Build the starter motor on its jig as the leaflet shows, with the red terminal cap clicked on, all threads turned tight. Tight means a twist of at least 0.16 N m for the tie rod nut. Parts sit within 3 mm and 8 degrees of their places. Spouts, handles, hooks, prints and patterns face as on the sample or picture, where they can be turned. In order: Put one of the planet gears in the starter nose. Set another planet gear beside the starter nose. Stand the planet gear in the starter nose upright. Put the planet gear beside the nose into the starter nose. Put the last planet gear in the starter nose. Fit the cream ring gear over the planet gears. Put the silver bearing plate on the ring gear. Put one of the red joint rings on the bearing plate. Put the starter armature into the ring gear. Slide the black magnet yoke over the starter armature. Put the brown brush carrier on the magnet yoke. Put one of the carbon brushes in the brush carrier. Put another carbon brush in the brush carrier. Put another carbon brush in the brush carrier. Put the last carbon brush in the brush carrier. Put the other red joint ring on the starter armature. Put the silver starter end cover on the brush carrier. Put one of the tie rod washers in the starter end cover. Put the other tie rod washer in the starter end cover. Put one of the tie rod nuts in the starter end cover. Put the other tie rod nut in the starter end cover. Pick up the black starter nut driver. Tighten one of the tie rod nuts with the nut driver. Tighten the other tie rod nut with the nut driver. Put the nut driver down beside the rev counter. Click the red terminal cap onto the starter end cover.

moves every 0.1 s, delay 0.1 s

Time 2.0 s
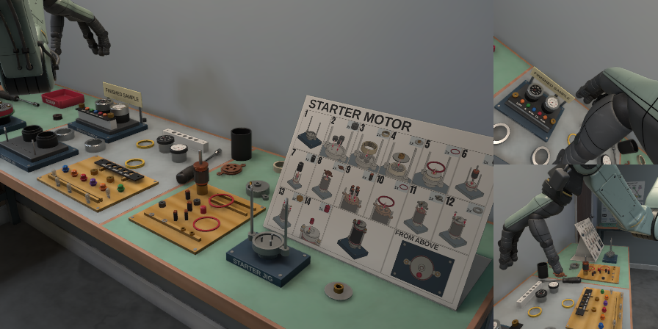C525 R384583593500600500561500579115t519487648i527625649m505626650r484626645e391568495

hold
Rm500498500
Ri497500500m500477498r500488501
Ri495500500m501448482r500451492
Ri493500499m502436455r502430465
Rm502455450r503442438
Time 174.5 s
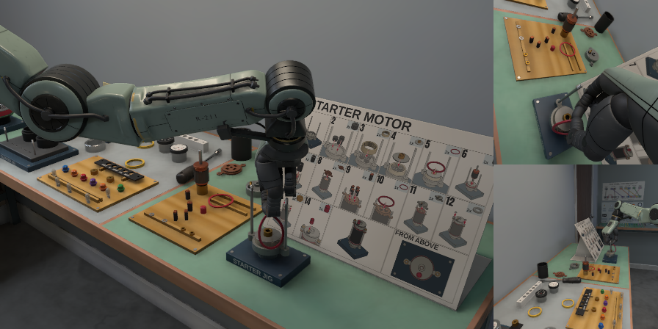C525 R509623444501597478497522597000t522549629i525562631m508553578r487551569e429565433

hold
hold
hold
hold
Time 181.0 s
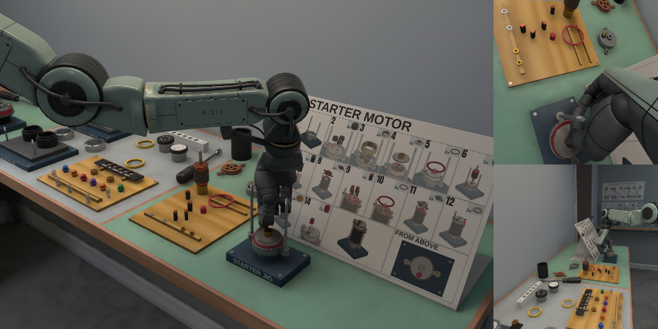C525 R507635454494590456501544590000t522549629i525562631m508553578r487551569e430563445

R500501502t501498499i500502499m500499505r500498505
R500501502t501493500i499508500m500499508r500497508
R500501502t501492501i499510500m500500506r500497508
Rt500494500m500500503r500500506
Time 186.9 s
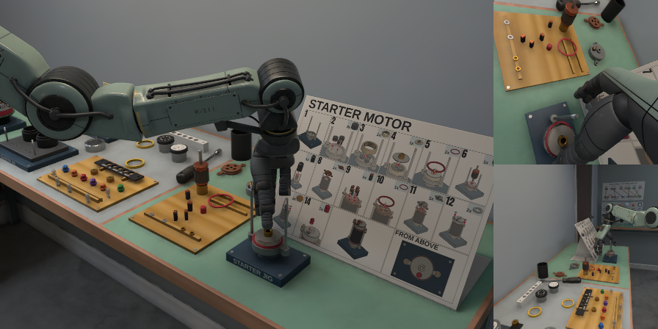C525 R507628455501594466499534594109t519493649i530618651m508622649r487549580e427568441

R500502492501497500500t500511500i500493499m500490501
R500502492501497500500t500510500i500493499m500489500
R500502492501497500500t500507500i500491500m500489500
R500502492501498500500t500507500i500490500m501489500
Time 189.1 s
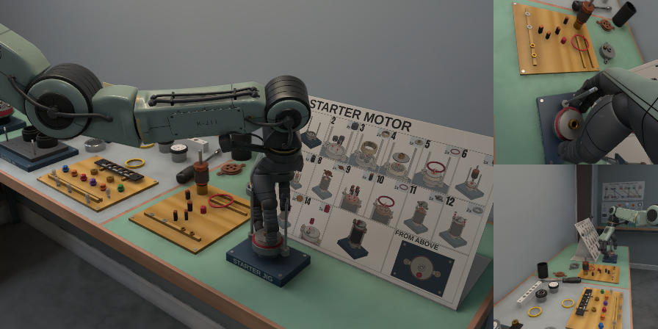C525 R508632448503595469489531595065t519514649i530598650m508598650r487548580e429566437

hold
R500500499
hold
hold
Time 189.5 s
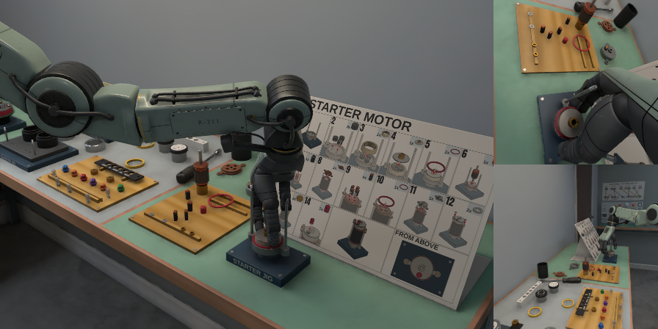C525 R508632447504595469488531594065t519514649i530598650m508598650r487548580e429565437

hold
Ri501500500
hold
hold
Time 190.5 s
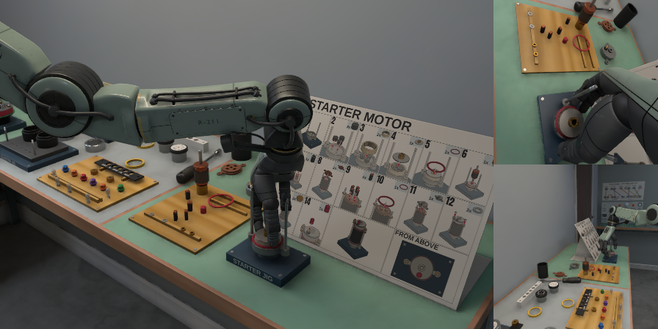C525 R508631448504595469488531594066t519514649i531598650m508598650r487548580e429566437

R500485501
R500485501
R500489501
R500494500
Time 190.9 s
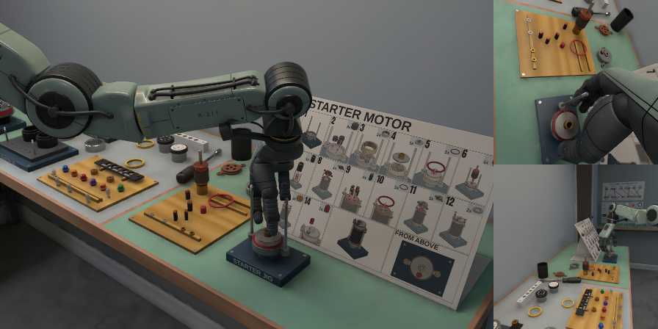C525 R508626449504595470488531594066t519514649i531598650m508598650r487548580e429566438

hold
hold
R499492501t500502500i499498500m500498500
R498483503t500505500i499495500m500495500
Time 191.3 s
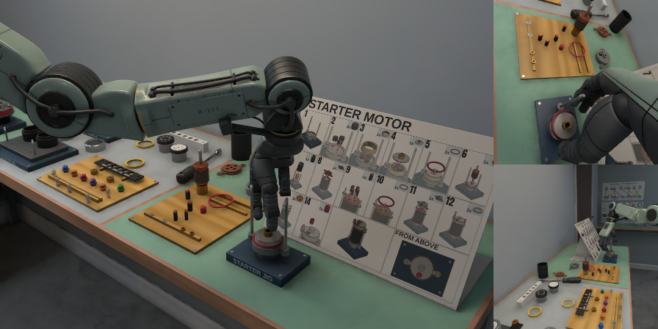C525 R508625449504595469488531594066t519514649i531598650m508598650r487548580e429565438

R496475512502500498500i500495500m500495500
R492470522504500497500t500505500i500495500m500495500
R489469530505500496500t500504500i500496500m500496500
R486471535505500496500t500499500i500499500m500499500
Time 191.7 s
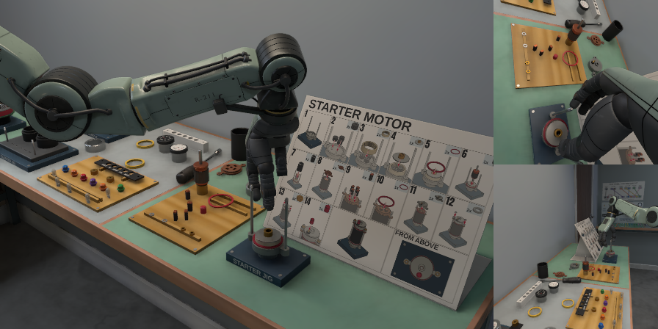C525 R505613455507596473489527596054t519519649i531592650m508592650r487548580e426569440

R485474538505500497500t500503500i500497500m500498500r500500499
R484478539506500498500t500501500i500499500m500499500r500501500
R482483540507500499500t500502500i500498500
R480489541507501501500t500501500i500500499
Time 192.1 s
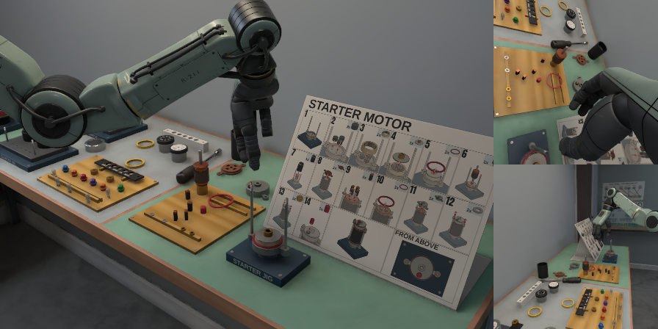C525 R499602472512597481490520597050t519521649i531590650m508590650r487549580e421574446

R478495542507501502500i500500499
R476501541507500501500i500501500r500499500
R476508539507500501500
R475514537506500503500
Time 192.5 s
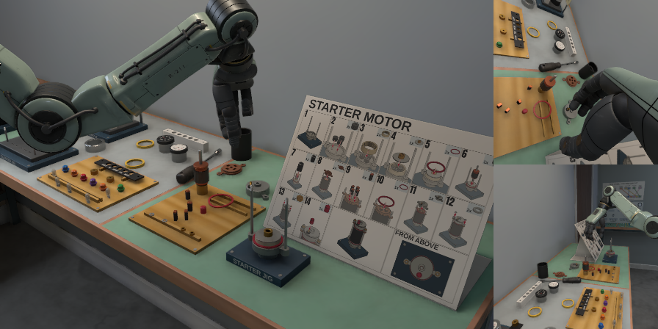C525 R489601491511599491490510599049t519522649i531590650m508590650r487548580e414580452

R475520534505500504500
R476524532504500504500
R478526528504501505500
R480525524503501505500
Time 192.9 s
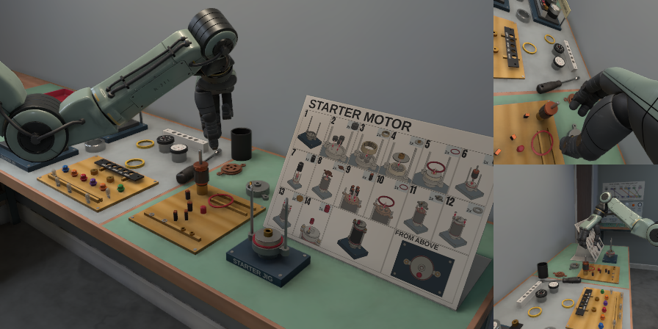C525 R478610506505600498490503600049t519522649i531590650m508590650r487548580e406585455

R485520518502500504500
R491513512501500503500
R496506506
hold
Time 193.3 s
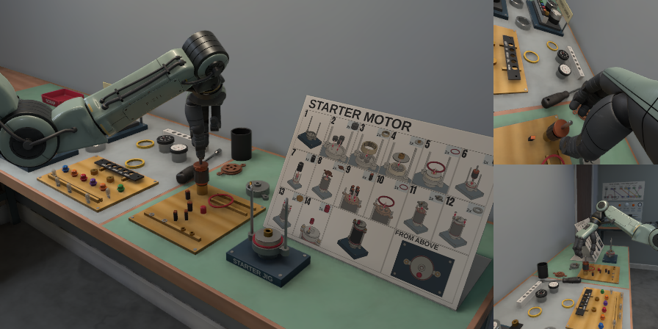C525 R472617513500600500491500600049t519522649i531590650m508590650r487548580e403587457

hold
hold
hold
R500508500
R500517500
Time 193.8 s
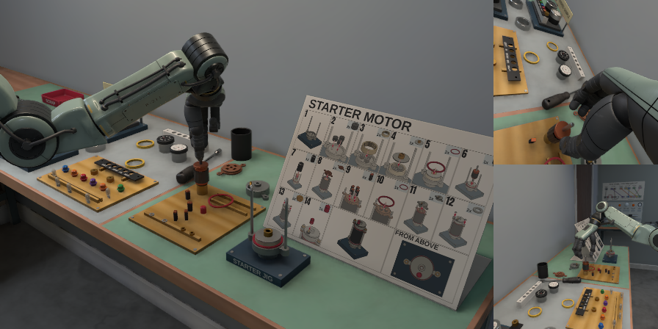C525 R472618514500600500491500600049t519522649i531590650m508590650r487548580e402587457

R500521500
R500520500
R500517500
R500512500
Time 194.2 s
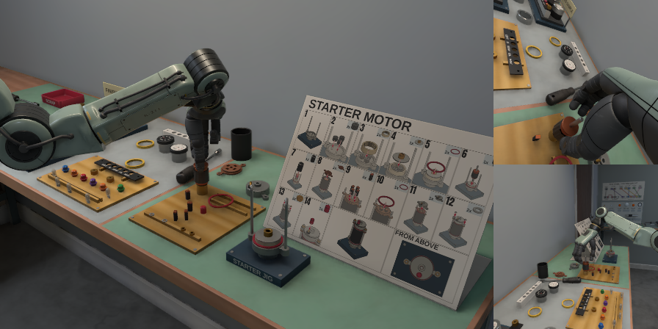C525 R472627514499600500491500600049t519522649i531590650m508590650r487548580e401588456

R500506500
hold
hold
hold
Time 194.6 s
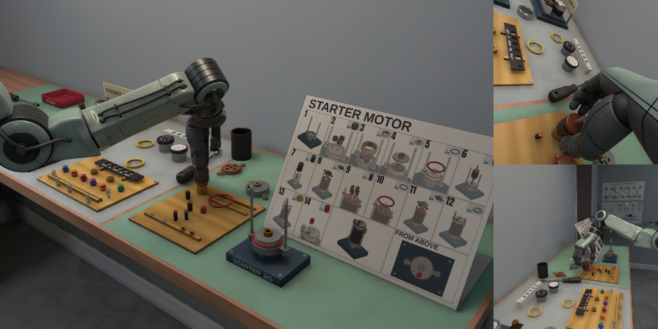C525 R472629514500600500491500600049t519522649i531590650m508590650r487548580e400589456

Rt500504500i500497500m500496500
Rt500505500i500495500m500495500
Rt500505500i500495500m500495500
Rt500505500i500495500m500495500
Rt500504500i500495500m500495500
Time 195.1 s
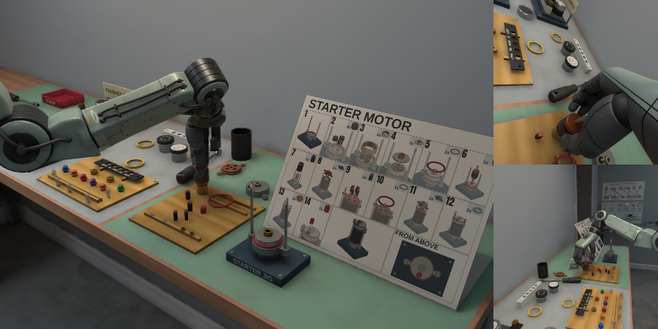C525 R472629514500600500491500600039t520527649i531585650m508585650r487548580e400589456

Rt500504500i500495500m500495500
Rt500505500i500495500m500495500
Rt500505500i500495500m500495500
Rt500500499i500495500m500500499
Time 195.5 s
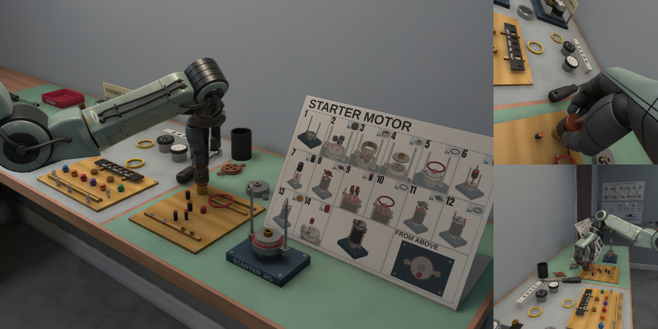C525 R472629514500600500491500600029t520531649i531579650m508579650r487548580e400589456

Rt500502499i500499500m500498499
Rt500510498i500497499m500495498r500501499
Rt501517496i499495498m500492498r500500496
hold
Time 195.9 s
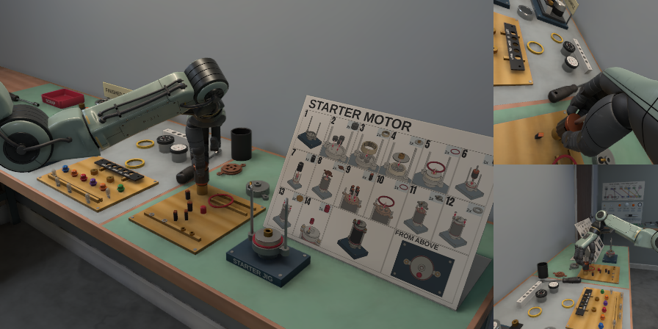C525 R472629514500600500491500600027t520532649i531577650m508578650r487549578e400589456

Rr500500496
Rt501514497i499494499r500500497
Ri499494498m499492497r500500497
Rr500500497
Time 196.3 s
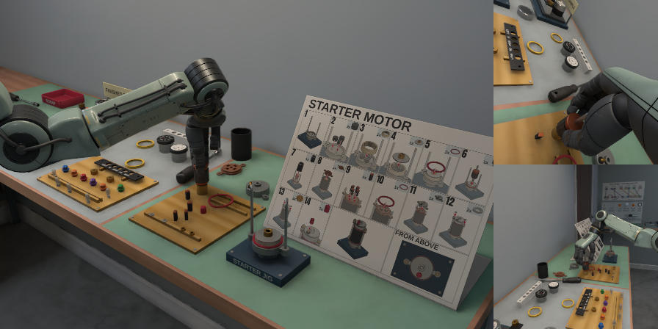C525 R472629514500600500491500600026t520533649i531577650m508579650r487548574e400589456

Rt501515496r500501497
Rt501516496r500501497
R500496500r500501497
R500488500m500492497r500501497
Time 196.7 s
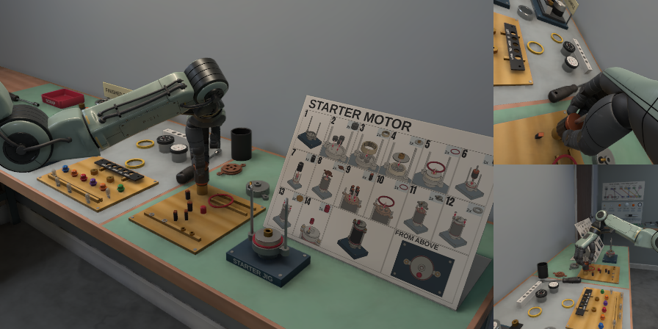C525 R471629514500600500491500600025t520533649i531577649m508578650r487549570e400589456

R503477497t501516496i499493498m500491497r500501498
R506467490501501500500t501518495i499492498m500490497r500502499
R511464481500502500500
R517468472500504500500t501518495m500490496
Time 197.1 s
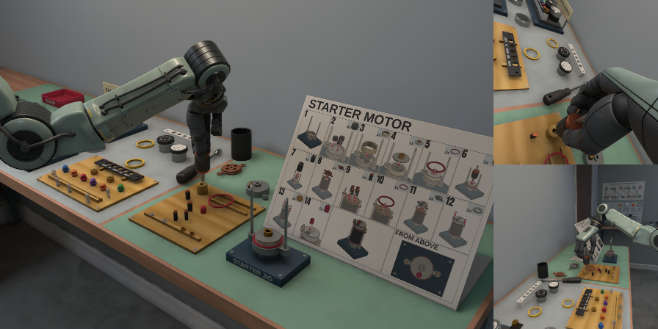C525 R474617509500600500493500600025t520534648i531577649m508578650r487551568e404587455

R521474465500505500500
R523478463500505500500
R523480462500505501500
R522482461499505501500
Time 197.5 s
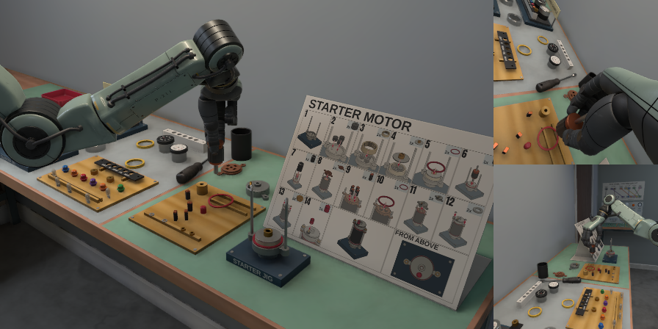C525 R484607494500600501500499600025t520534648i531577649m508578650r487552568e411582449

R522484460499505500500
R522485460500505499500
R522485459500505500500
R521487459499505500500
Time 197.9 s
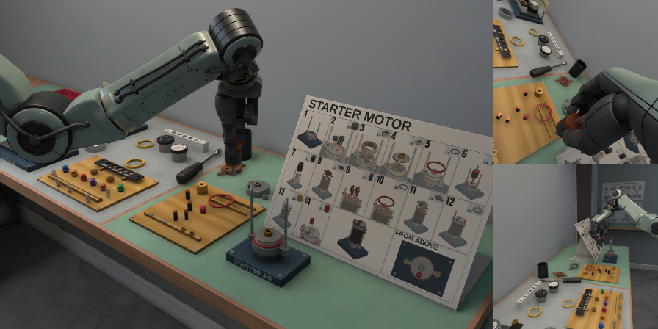C525 R493601478500600501507499600025t520534648i531577649m508578650r487552568e416579443

R521489458499505500500
R521491458500506500500
R520496458500506499500
R519504459499505499500
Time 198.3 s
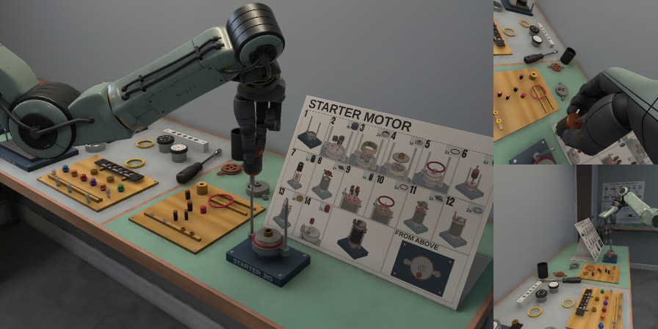C525 R502597460499600501516499599025t520534648i531577649m508578650r487552568e423572434

R515516467499504500500
R509528481
R503532493
R500525499
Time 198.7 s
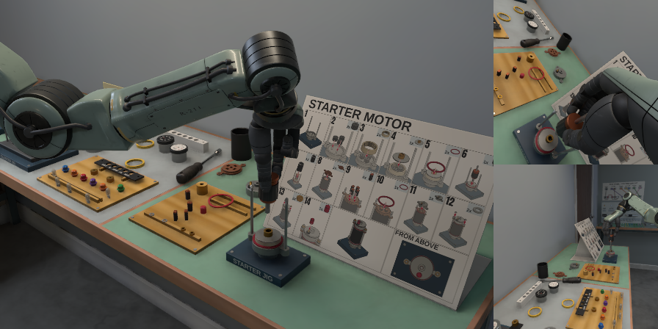C525 R508606447499600501520500598025t520534648i531577649m508578650r487552568e425569427

R499514501
hold
hold
hold
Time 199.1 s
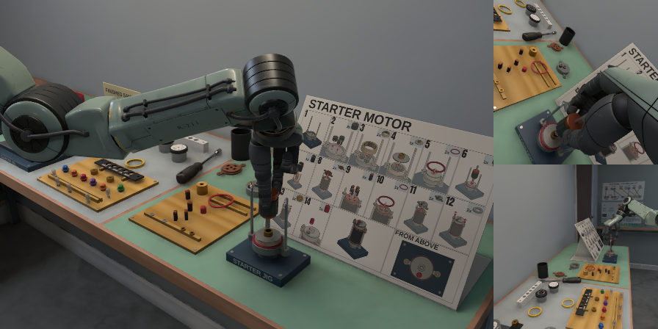C525 R508612447500600500520500598025t520534648i531577649m508578650r487552568e423571427

hold
R500502500500500499500
R500504500
R500505500
R500505500
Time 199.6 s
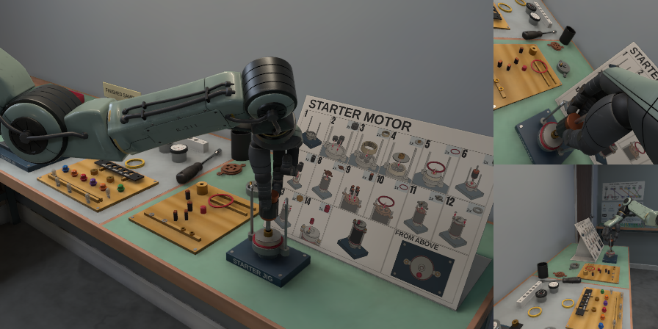C525 R508614447500600500520500598025t520534648i531577649m508578650r487552568e423572428

hold
hold
hold
R499504500
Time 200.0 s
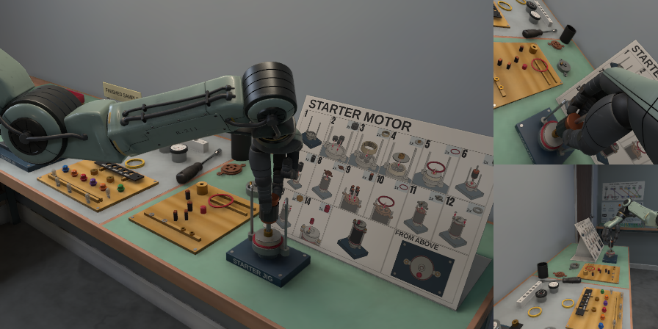C525 R508615447500600500520500598025t520534648i531577649m508578650r487552568e423572428

R499509500
R500510500
R500508500
R500504500
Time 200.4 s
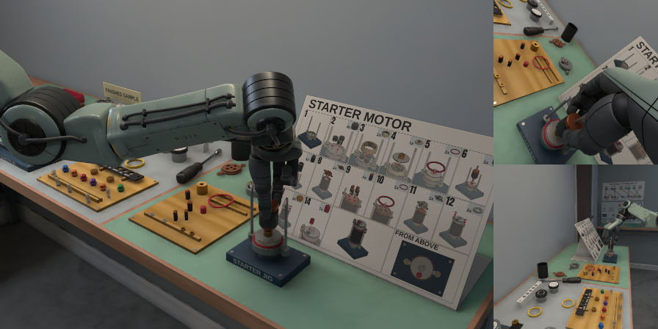C525 R508618447500600500520500598025t520534648i531577649m508578650r487552568e422572428

hold
hold
R500500500t501514496i499494498m500492497
Rt500505499i500498499m500497499
Rt500499500i500501500m500501500
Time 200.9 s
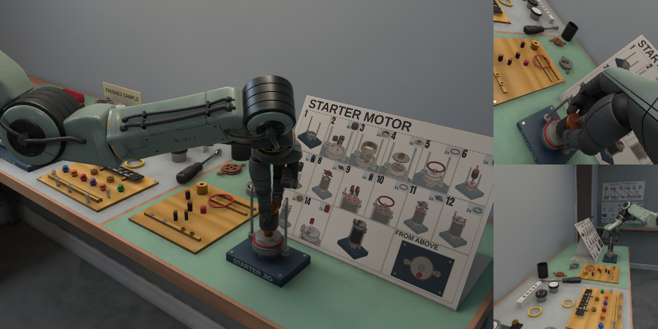C525 R508619447500600500520500598025t520534648i531577649m508578650r487552568e422572428

hold
Ri500501500m500501500
Rt500499500i500501500m500501500
Rt500497500i500503500m500503500
Rt500493500i500508500m500507500r500499503
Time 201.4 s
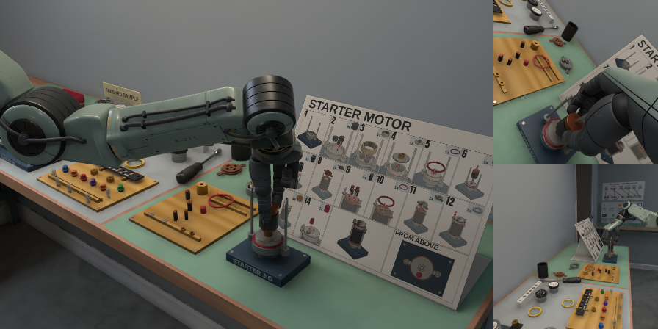C525 R508619447500600500520500598029t520532649i531578649m508580650r487552568e422572428

Rt500490500i500510501m500510500r500497507
Ri500510501m500509500r500497508
Rr500499507
Rr500500505
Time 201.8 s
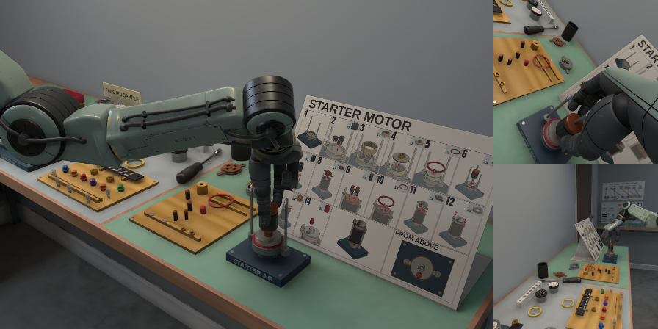C525 R508619448500600500520500598048t520522649i531589650m508590650r487549574e422572428

Rr500500503
hold
hold
hold
R499493500
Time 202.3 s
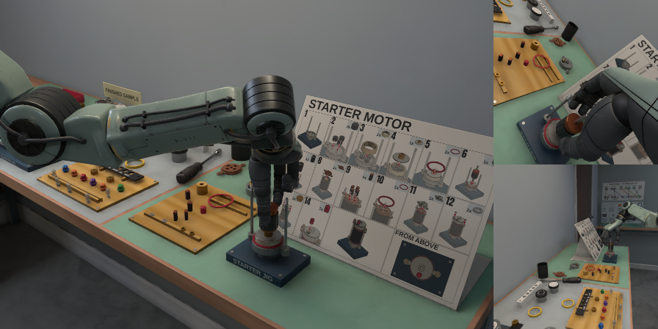C525 R508619447500600500520500598052t520521649i531591650m508592650r487549579e422572428

R499484500
R500473500
R500464502
R500461513501501500500
